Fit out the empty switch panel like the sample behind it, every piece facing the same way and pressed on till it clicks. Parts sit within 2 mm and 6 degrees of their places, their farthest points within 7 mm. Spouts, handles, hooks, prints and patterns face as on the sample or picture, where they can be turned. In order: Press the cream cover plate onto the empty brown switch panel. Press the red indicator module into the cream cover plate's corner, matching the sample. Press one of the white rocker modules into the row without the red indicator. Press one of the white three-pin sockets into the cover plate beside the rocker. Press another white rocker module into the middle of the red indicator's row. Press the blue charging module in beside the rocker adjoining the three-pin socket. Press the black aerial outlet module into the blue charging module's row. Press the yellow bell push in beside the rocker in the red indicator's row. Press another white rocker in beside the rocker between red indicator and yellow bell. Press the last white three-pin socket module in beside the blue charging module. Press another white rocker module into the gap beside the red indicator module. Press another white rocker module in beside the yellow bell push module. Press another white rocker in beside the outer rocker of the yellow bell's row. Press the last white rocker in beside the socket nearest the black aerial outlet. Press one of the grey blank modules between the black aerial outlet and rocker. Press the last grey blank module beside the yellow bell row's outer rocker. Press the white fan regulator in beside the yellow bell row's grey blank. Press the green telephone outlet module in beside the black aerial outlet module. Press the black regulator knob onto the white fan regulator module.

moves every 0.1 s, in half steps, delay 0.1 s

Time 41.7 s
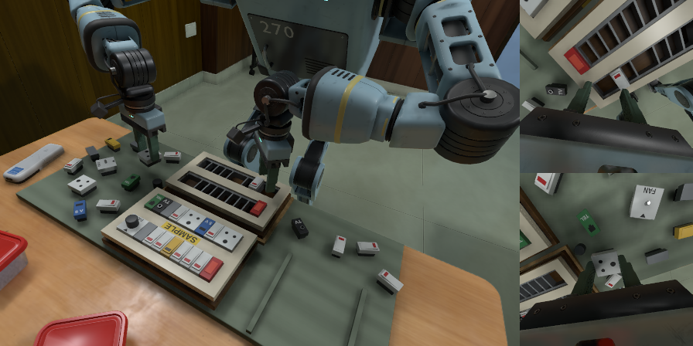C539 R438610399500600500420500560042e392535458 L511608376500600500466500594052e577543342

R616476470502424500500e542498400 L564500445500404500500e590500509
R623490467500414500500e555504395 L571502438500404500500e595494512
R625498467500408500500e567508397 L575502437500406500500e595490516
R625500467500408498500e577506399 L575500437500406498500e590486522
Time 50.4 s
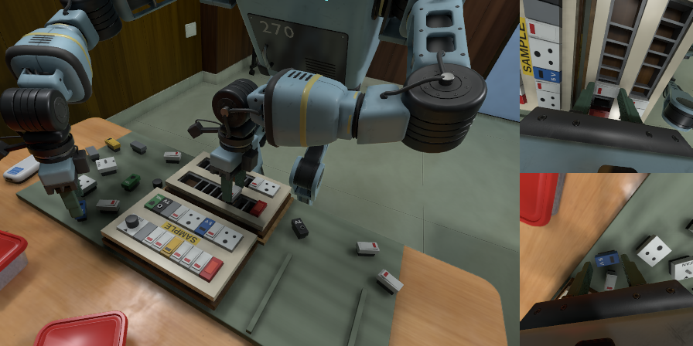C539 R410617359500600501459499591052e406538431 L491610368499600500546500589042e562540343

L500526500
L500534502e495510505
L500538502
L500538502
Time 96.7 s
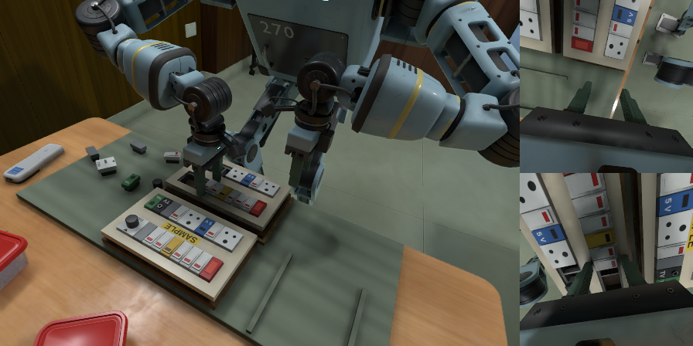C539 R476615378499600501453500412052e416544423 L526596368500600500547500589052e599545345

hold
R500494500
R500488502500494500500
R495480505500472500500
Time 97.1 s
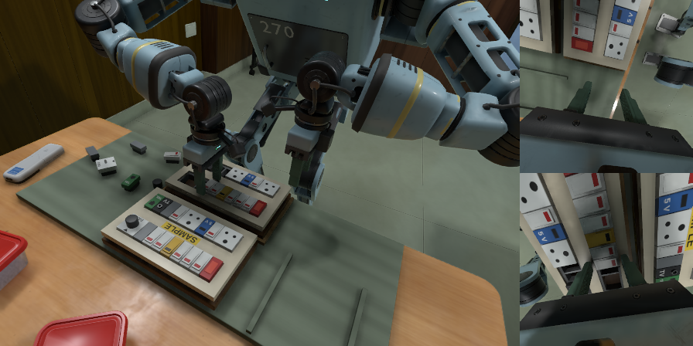C539 R476615378499600500453500412052e416544423 L526595368500600500547500588052e599545345

R487474514500448500500
R476478528500426500500
R463488544500412500500e458464528
R448496559500406500500e447462543
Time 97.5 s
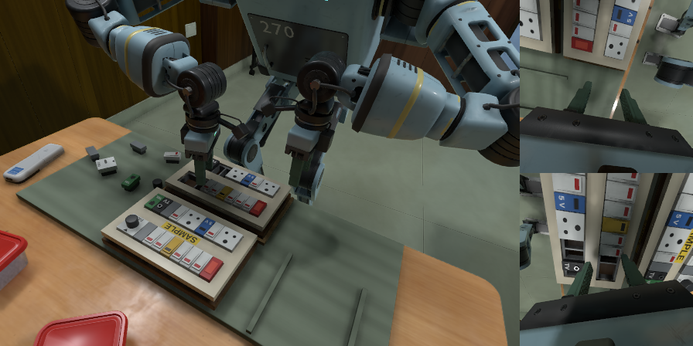C539 R472610382500600500496500400052e412539424 L526595368500600500547500589052e599545345

R437500571500404500500e439464560
R432506578502404500500e441468572
R430510578502404500500e446470577
R435520573500404500500e455474573
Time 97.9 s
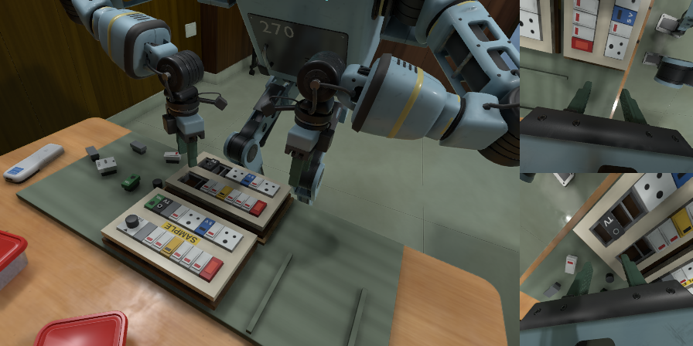C539 R458610398500600500563500422052e400531437 L526595368500600500547500589052e599545345

R445528565500406500500
R458528549502408502500
R469528535502414502500
R482520519500436500500
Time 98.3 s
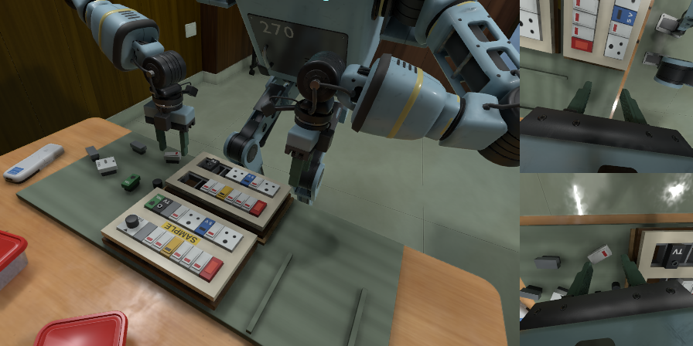C539 R449615410500600500596500472052e392527450 L526595368500600500547500589052e599545345

R492510509500464500500
R497504504500484500500
hold
hold
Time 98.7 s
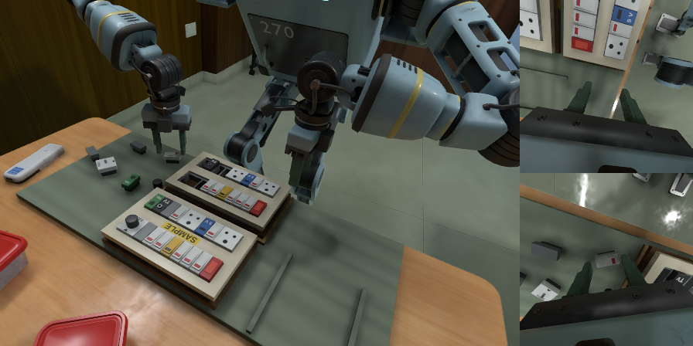C539 R446617413500600500600500505052e391526453 L526595368500600500547500589052e599545345

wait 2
R502510500
R502520500
R500516500
R500506500500500500479
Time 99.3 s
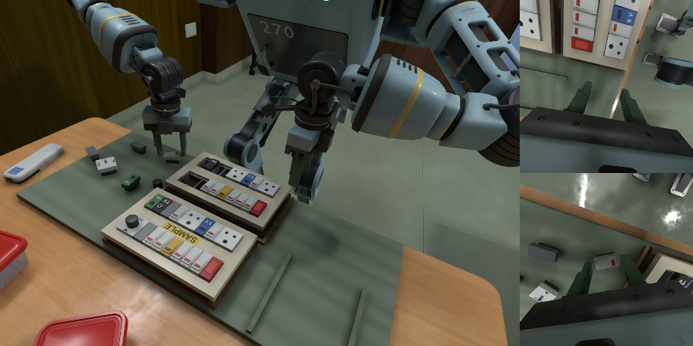C539 R446620413500600500600500505052e392527452 L526595368500600500547500588052e599545345

hold
hold
hold
hold
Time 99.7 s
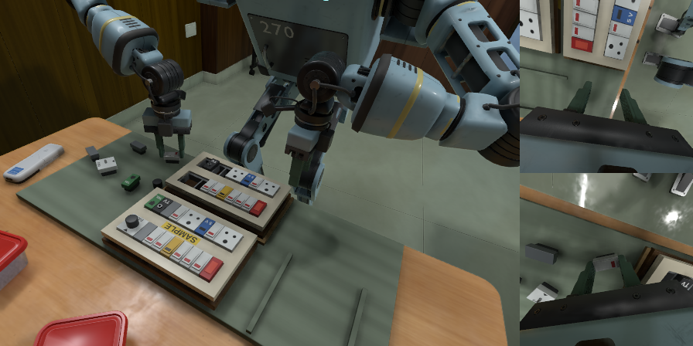C539 R446620413500600500600500505042e392528452 L526595368500600500547500588052e599545345

hold
R500498500500502500500
R502494498500510500500
R507488497500524500500
R518474491500550500500e504498491
R529458485500576500500e505498485
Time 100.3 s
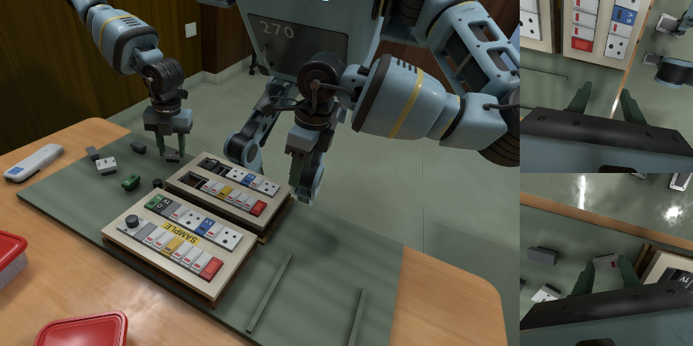C539 R447619413500600500600500496042e392528452 L526595368500600500547500588052e599545345

R547446477500588500500e514504468
R563448469500594500500e524512450
R579460460500596500500e538522430
R588476456500596498500e550532422
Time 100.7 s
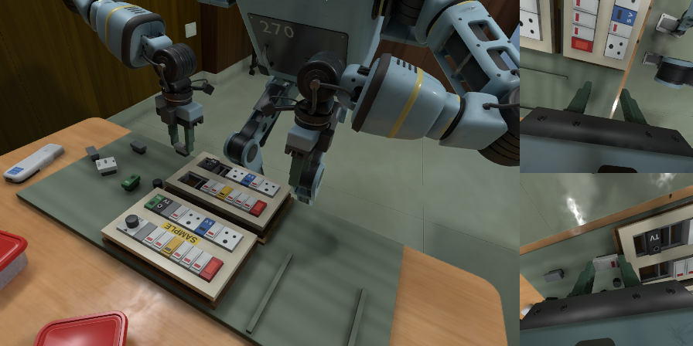C539 R457609408500600500578500438042e395529445 L526595368500600500547500588052e599545345

R590488456500596498500
R583496459500596500500
R570500465500596500500
R555502470500594500500
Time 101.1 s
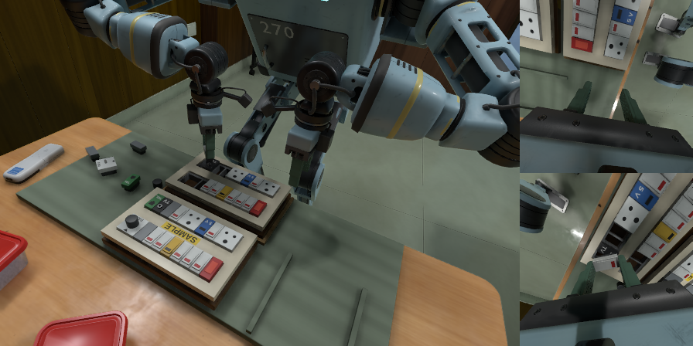C539 R473605399500600501527501404042e407537429 L526595368500600500547500589052e599545345

R536504481500582500500
R522506490498566500500e520522494
R511506496498540500500
hold
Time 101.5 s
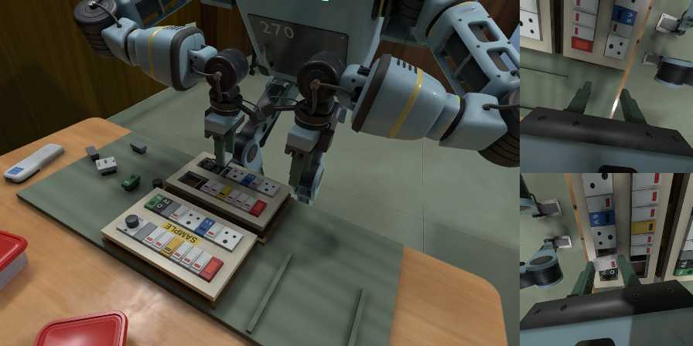C539 R484606394500600501459500409042e415544425 L526595368500600500547500588052e599545345

hold
R498500500500500500500
hold
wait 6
R500514500
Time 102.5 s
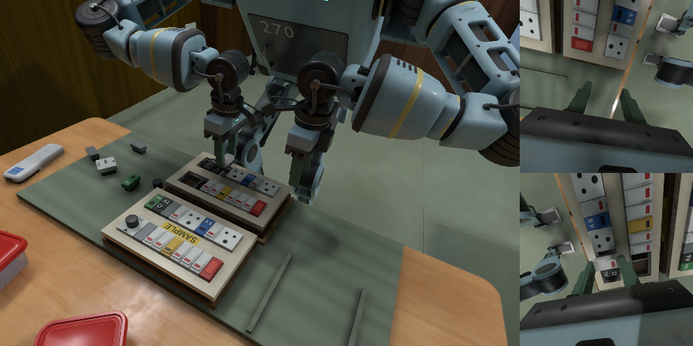C539 R484606393500600500453500412042e415545425 L526595368500600500547500589052e599545345

R500526502
R500526502
R500518500
R500516500
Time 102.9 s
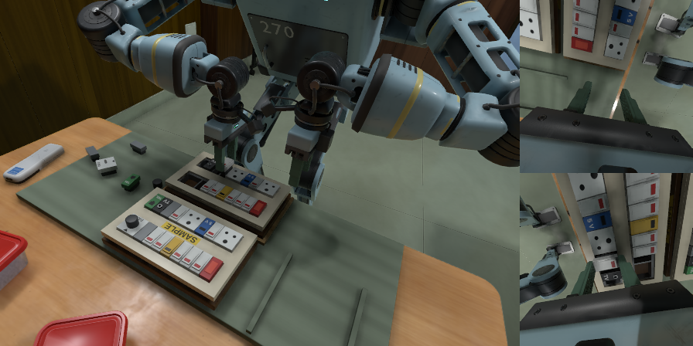C539 R484611394500600500453500412042e415547425 L526595368500600500547500589052e599545345

R502516500
R500518500
R500524500
R500532500
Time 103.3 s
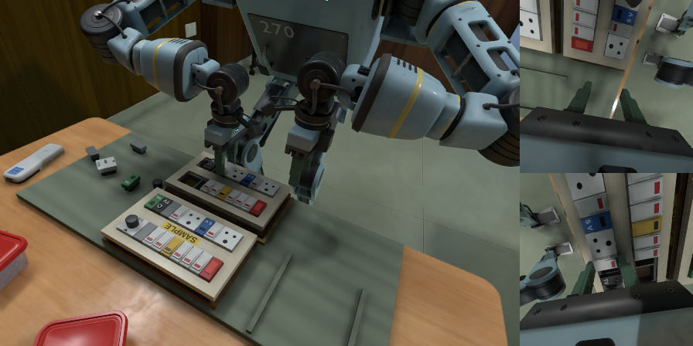C539 R484613394500600500453500412042e416548426 L526595369500600500547500588052e599545345

R500536500
R500536500500502498500
R500532502
hold
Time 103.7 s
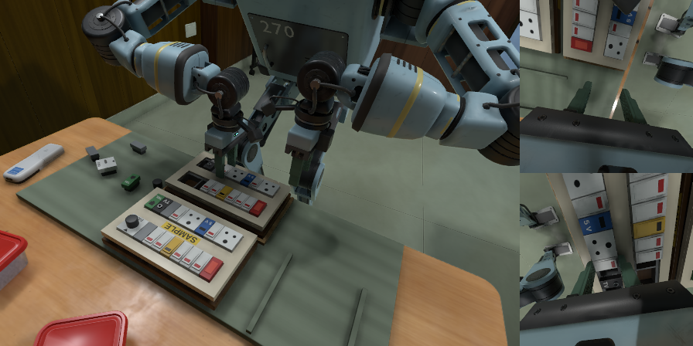C539 R484615393499600500453500412042e416549426 L526595369500600500547500588052e599545345

hold
R500516502
R500504502500500500510
R502502500
hold
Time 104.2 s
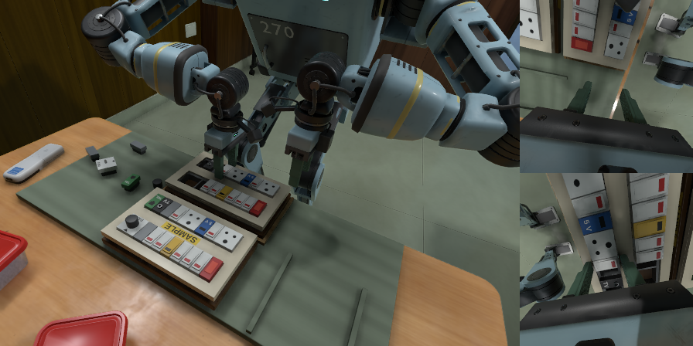C539 R484615394499600501453500412052e416550426 L526596368500600500547500589052e599545345

hold
R500500500
R500496500
R500490500
R491478504500496500500
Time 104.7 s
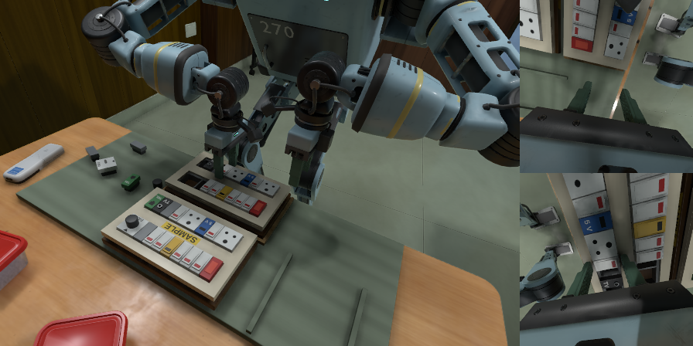C539 R484615394500600501453500412052e416549426 L526595368500600500547500589052e599545345

R476472510500490500500e474474509
R447478522500472500500e449462531
R417488537500454500500e432458556
R395496545500432500500e422452578
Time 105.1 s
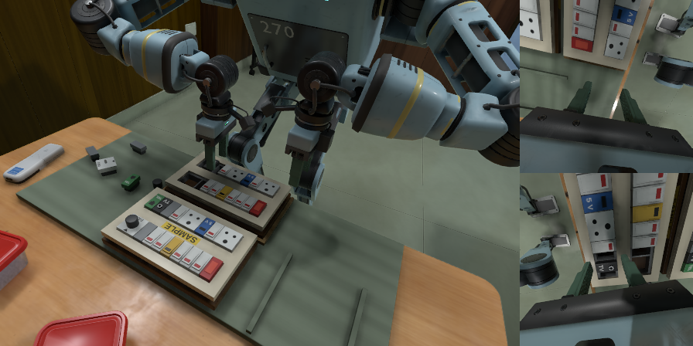C539 R476610397500600501467500406052e411544429 L526595368500600500547500589052e599545345

R386500549500416500500e424442589
R389502548500414500500e434436589
R394504544500416500500e448444590
R398512543502418500500e457456594
